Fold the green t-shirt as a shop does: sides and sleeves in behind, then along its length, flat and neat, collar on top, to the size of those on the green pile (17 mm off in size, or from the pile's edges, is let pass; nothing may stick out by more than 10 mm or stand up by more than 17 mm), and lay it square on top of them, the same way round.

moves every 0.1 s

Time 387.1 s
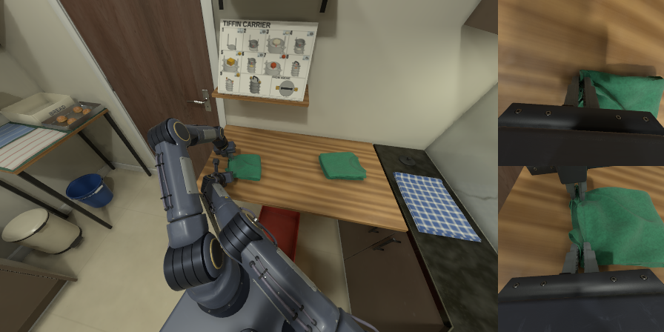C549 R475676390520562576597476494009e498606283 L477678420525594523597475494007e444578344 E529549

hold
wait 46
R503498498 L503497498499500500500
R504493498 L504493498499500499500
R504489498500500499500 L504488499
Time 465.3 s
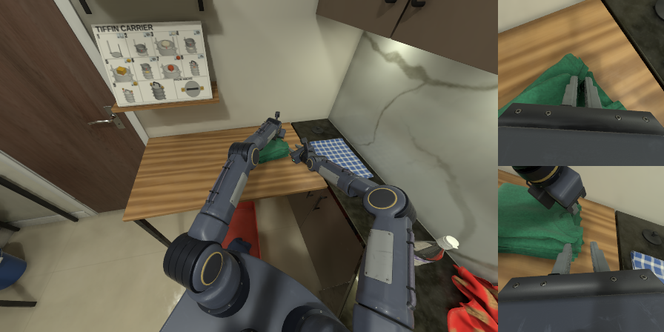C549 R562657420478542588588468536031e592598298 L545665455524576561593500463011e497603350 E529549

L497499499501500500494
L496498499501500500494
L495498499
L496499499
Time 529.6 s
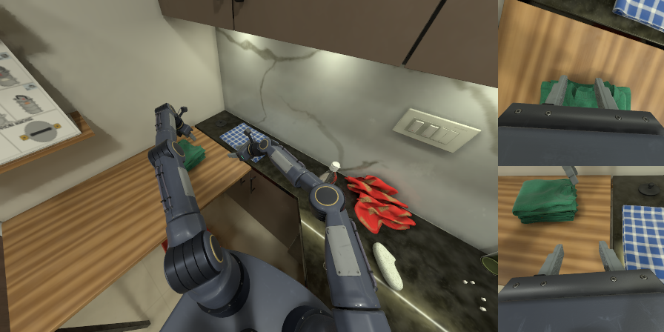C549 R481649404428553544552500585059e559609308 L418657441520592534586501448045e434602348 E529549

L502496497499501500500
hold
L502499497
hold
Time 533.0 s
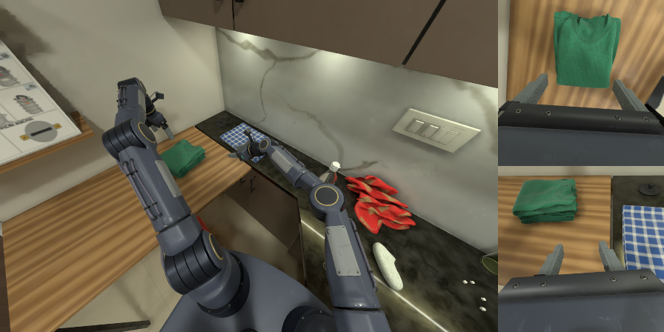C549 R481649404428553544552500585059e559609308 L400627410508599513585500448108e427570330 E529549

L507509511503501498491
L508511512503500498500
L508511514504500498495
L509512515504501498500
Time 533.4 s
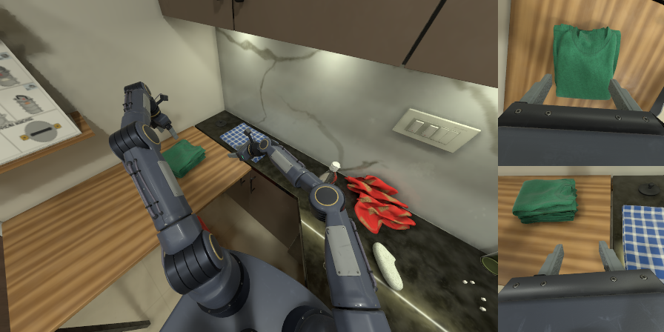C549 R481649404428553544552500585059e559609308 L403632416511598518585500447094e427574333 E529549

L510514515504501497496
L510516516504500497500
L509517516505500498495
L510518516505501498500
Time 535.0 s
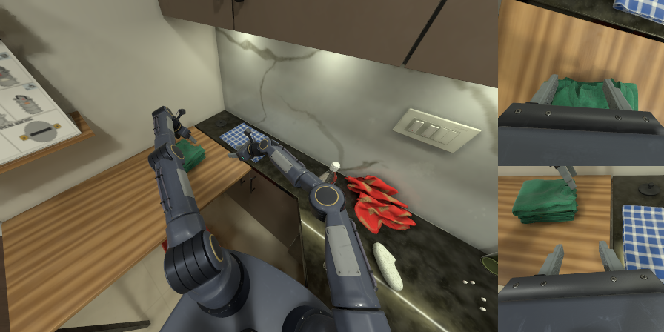C549 R481649404428553544552500585059e559609308 L415661440523591535583500445074e431604346 E529549

L500502497
L501504498
L501505498
L501505497
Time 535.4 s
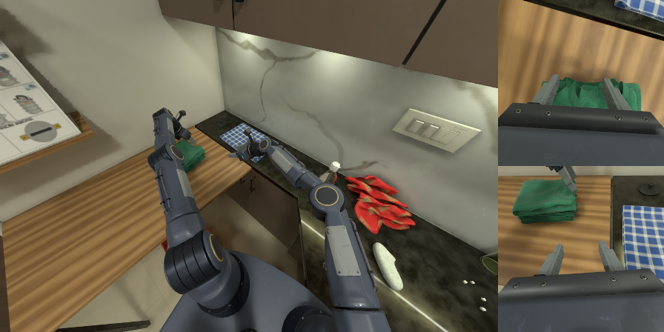C549 R481649404428553544552500585059e559609308 L415663441523591535583500445071e431605347 E529549

L501504497
L501503497
L501504497
L501504498
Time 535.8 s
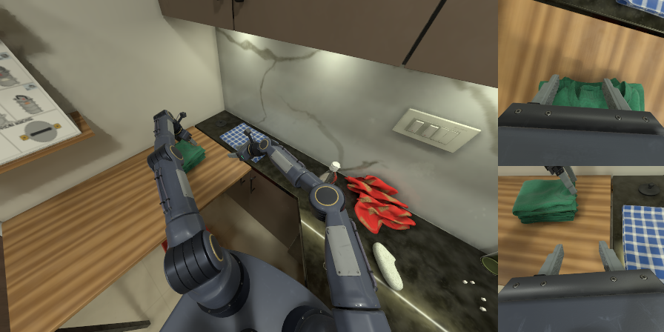C549 R481649404428553544552500585059e559609308 L415665440523591535583500445071e431605346 E529549

L501503498
L501502497
L501502497
hold
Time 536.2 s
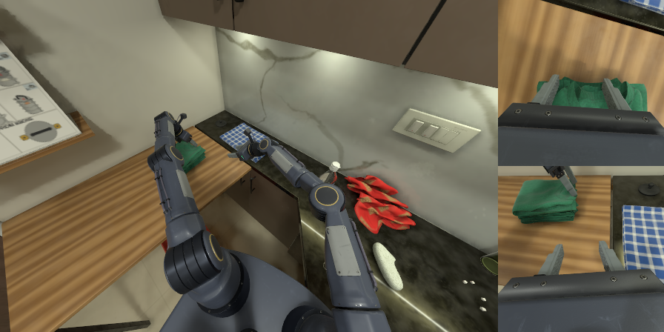C549 R481649404428553544552500585059e559609308 L415667440523591535583500445071e430606346 E529549

hold
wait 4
L501500497
hold
L501499496
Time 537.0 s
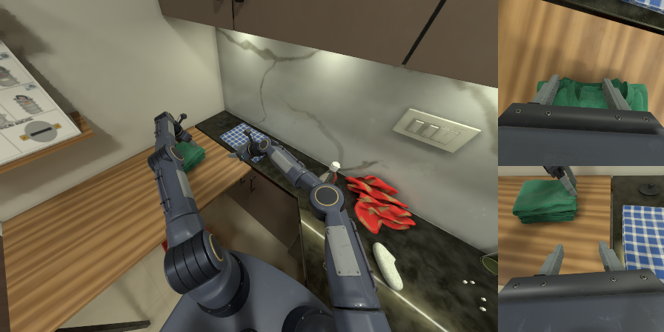C549 R481649404428553544552500585059e559609308 L415667441523591536583501445071e430606347 E529549

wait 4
L501500497
hold
L501500497
L501501497
L501501498500500500494
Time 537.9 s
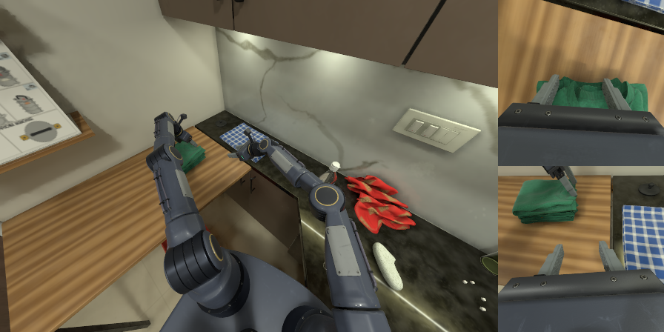C549 R481649404428553544552500585059e559609308 L415667440523591536583501445071e430605346 E529549

hold
hold
hold
hold
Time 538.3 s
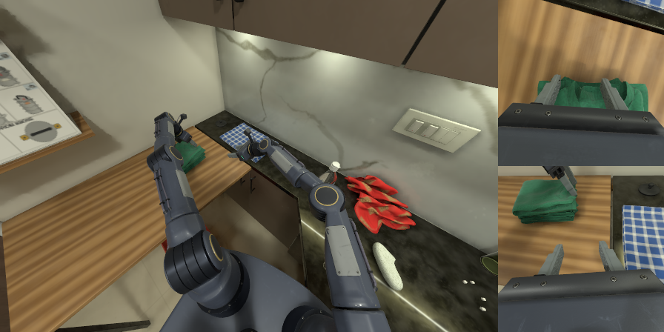C549 R481649404428553544552500585059e559609308 L415667441523591536583501445066e430605346 E529549

hold
L502501497500500499496
hold
L502500497499500500500
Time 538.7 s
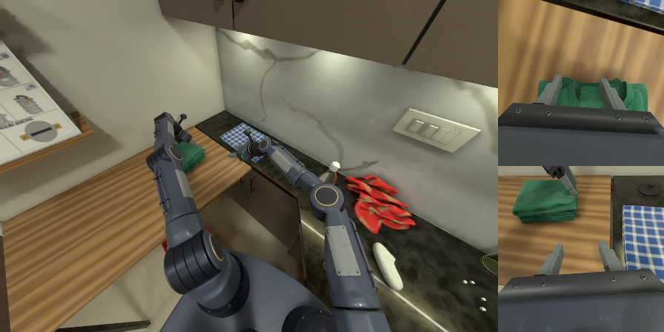C549 R481649404428553544552500585059e559609308 L415667441523590536583501445062e430605346 E529549

hold
L502501497500500500495
hold
hold
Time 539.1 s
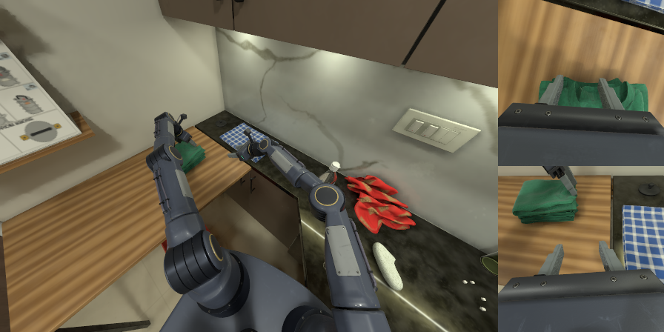C549 R481649404428553544552500585059e559609308 L415667441523590536583501445057e430604346 E529549

hold
L502500498499500499495
hold
L503501497500500500500
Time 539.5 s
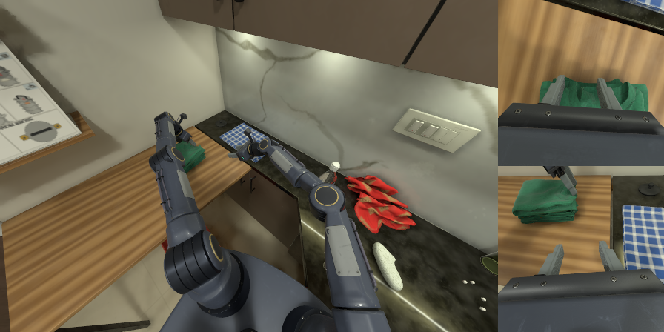C549 R481649404428553544552500585059e559609308 L415667441523591536584500445052e431607347 E529549

hold
L502500497500500500496
L502500498
hold
hold
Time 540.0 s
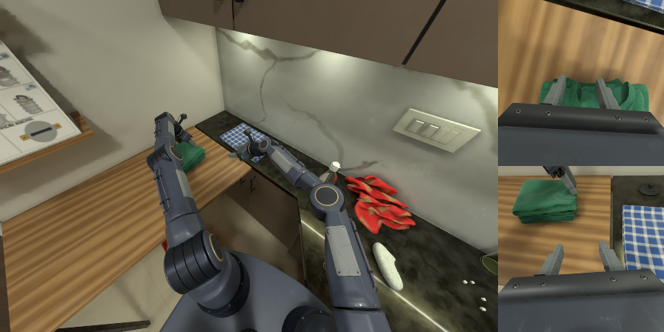C549 R481649404428553544552500585059e559609308 L415667441522591536584501445048e430605346 E529549

L502500498500500499495
hold
hold
hold
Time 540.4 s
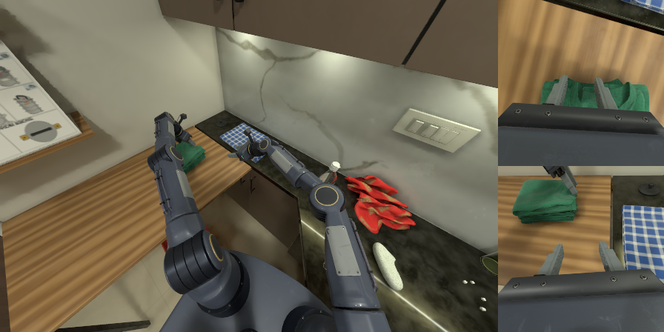C549 R481649404428553544552500585059e559609308 L415667441523591536584501445044e430606347 E529549

L503501497500501500495
hold
hold
L502500498
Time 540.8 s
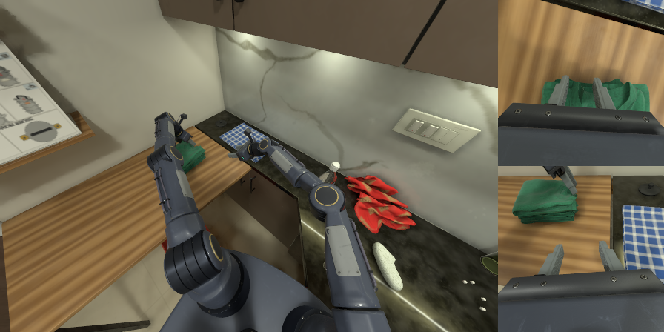C549 R481649404428553544552500585059e559609308 L415667441522591536583501445039e430605346 E529549

hold
hold
L503500497
hold
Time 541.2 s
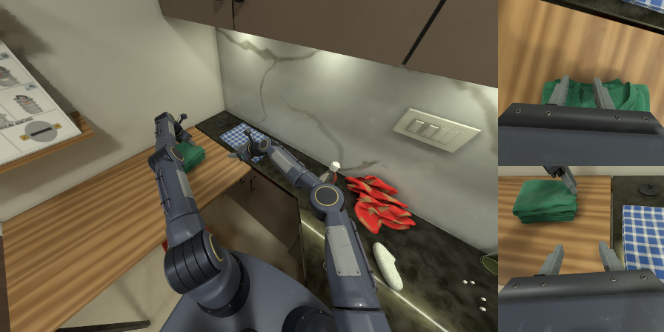C549 R481649404428553544552500585059e559609308 L415667441523591536583501445039e431606347 E529549

hold
hold
L503499498
L503497498
L503495498
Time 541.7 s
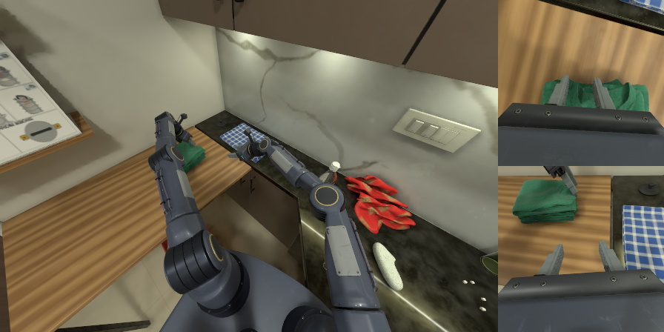C549 R481649404428553544552500585059e559609308 L415667441523591536583501445039e431606347 E529549

L502493498
L501493498
L501493498
L501494497
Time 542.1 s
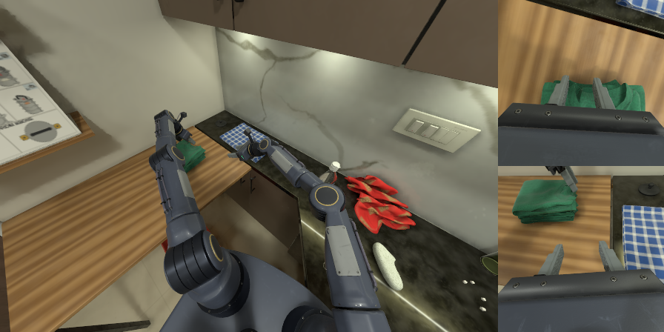C549 R481649404428553544552500585059e559609308 L416665441523591536583501445039e431606347 E529549

L501494497
L502494497499499500500
L503493497
L504493496498499501500
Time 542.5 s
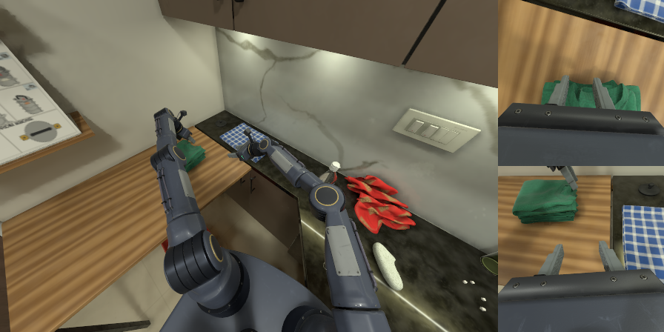C549 R481649404428553544552500585059e559609308 L416663441523591535584500445039e432606347 E529549

L504490495498499501503
L506490494498499501500
L505490494497499502500
L504490495
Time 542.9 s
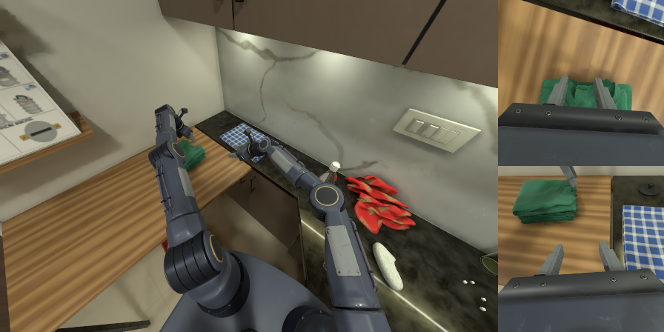C549 R481649404428553544552500585059e559609308 L418659440520593532585500447042e433602347 E529549

L505491495498499501500
L504491495498499501500
L504493495498499501500
L503496496
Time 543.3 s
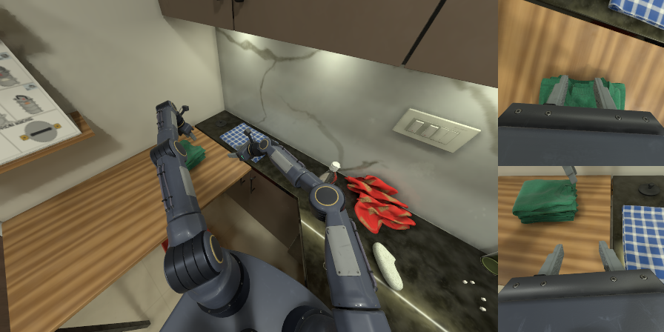C549 R481649404428553544552500585059e559609308 L419656439518594529585499448042e435600347 E529549

hold
hold
L501499497500500501495
L503500496500500502488
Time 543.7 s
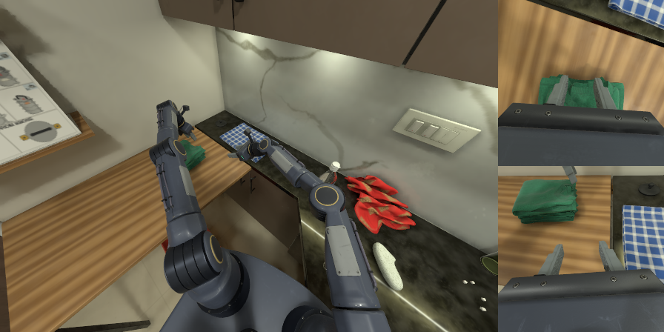C549 R481649404428553544552500585059e559609308 L420656439517594529585500448042e435599347 E529549

L504501494500500503500
L504502493500500504479
L504502494501500504500
L504503494501500504486
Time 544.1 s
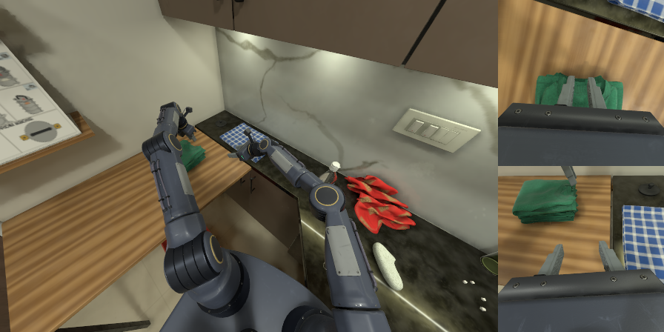C549 R481649404428553544552500585059e559609308 L421657437512595529585505448014e434590345 E529549

L504504494500500505500
L504505494500500505495
L504505494500500504500
L503505494500500503495
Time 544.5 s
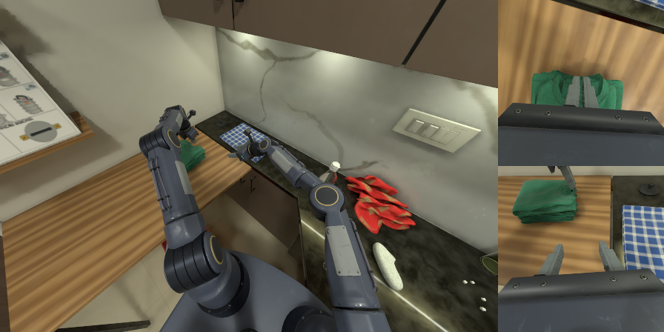C549 R481649404428553544552500585059e559609308 L422660435506596529585511448000e435585343 E529549

L503505495500500503500
L503504496500500503500
L502503497
L501502498
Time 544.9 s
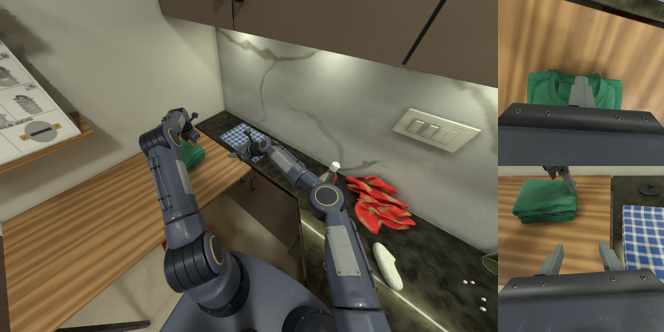C549 R481649404428553544552500585059e559609308 L423662434503596529584513448000e436583343 E529549

L500502498
L500502498
L501503498
L501504499
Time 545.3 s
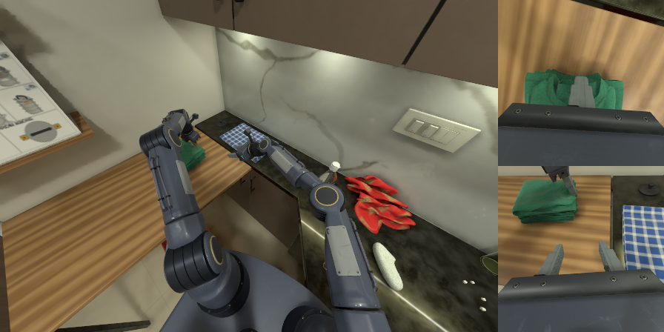C549 R481649404428553544552500585059e559609308 L423664434503596529584513448000e436583343 E529549

L500504499
L500504498
L500503498
L501503498
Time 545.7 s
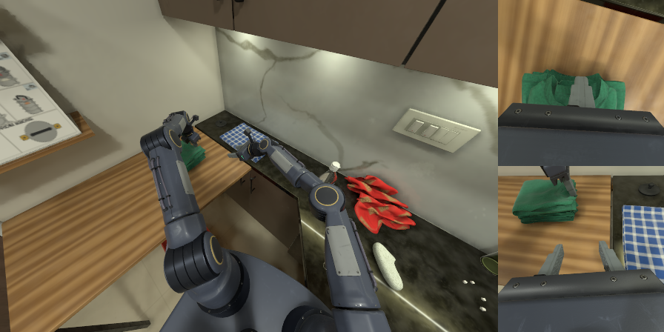C549 R481649404428553544552500585059e559609308 L423666434503596529584513448000e436585343 E529549

L501502499
L500501499
hold
L500500498
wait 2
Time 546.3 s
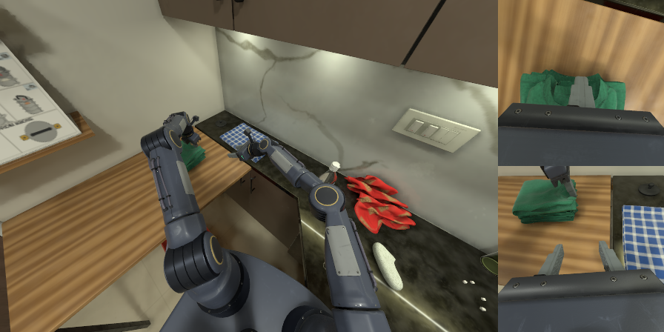C549 R481649404428553544552500585059e559609308 L423667434503596529584513448000e436585344 E529549

hold
L501498499
L501497500
L501496500
L501495500501500501500
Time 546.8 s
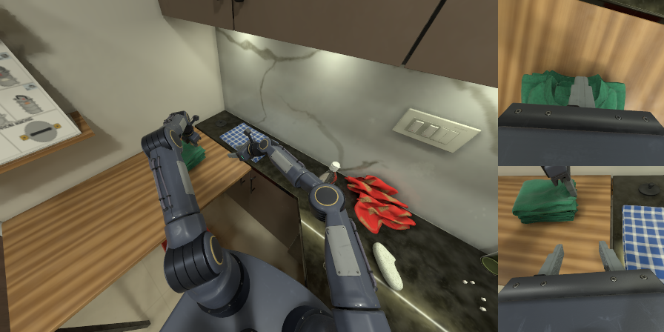C549 R481649404428553544552500585059e559609308 L423666435503596529584513448000e436585344 E529549

L501494500
L501495499
hold
L501500499
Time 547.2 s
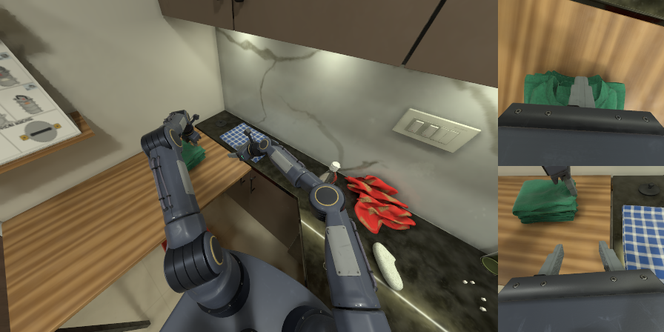C549 R481649404428553544552500585059e559609308 L423665435502596529584514448000e436584344 E529549

L501502499
L500503499
L500502499
L501502499
